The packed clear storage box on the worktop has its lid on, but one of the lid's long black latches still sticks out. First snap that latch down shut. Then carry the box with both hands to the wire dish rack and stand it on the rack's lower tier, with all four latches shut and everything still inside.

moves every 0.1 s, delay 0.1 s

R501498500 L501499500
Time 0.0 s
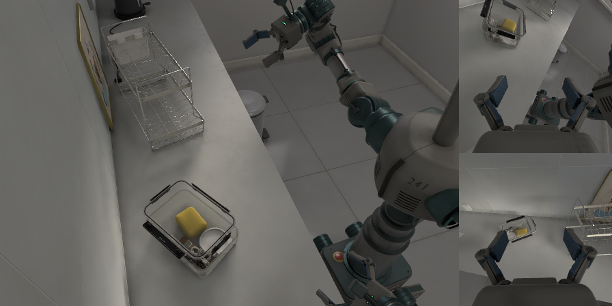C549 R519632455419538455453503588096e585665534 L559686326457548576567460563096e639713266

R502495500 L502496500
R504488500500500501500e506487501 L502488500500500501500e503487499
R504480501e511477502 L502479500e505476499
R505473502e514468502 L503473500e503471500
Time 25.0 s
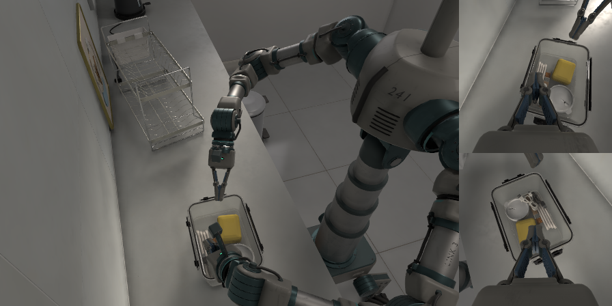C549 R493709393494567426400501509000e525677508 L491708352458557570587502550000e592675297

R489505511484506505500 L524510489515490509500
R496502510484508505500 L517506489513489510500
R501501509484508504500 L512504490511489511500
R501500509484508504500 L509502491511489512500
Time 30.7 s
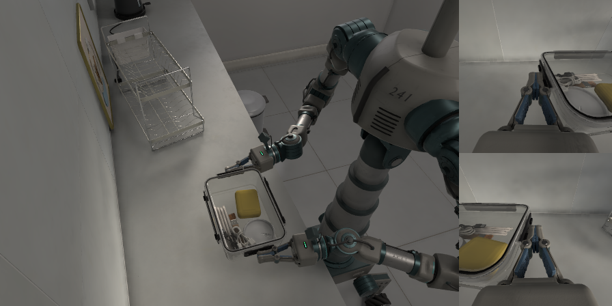C549 R503710419409507460460499592000e589710512 L525712348401508485485500599000e655707334

hold
hold
hold
L501497507500500501500
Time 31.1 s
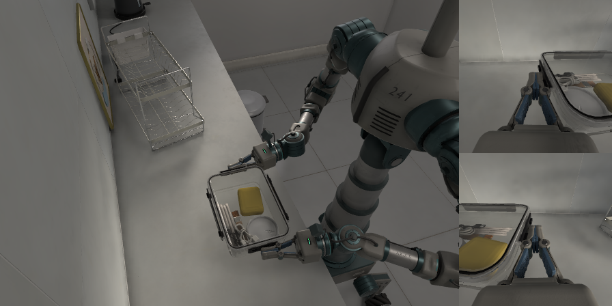C549 R504709419409507460460499592000e589709513 L526712349401507485485500599000e656707335

hold
B500499500
B499498501
B499497501
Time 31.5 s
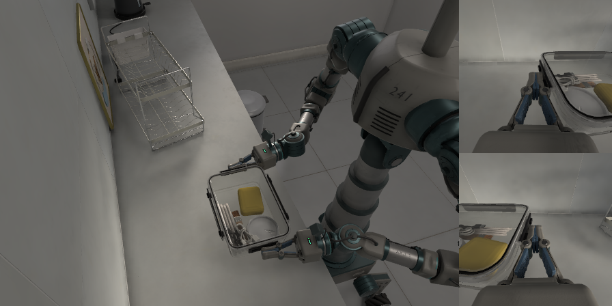C549 R504709420409507460460499592000e589709513 L527712350402507484484500599000e656707336

B499497501
B498496501
B497495501
B497494502
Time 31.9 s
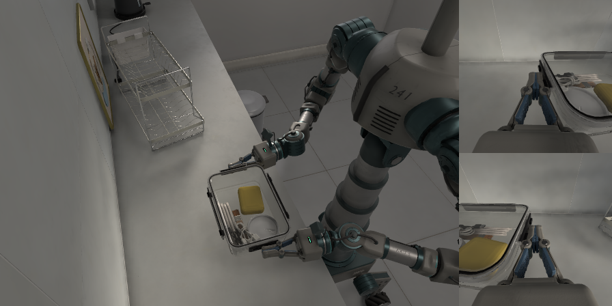C549 R504709421409507460460499591000e589709514 L527712351402507484484500599000e657707338

B497493502
B497493502
B497492502
B497492502
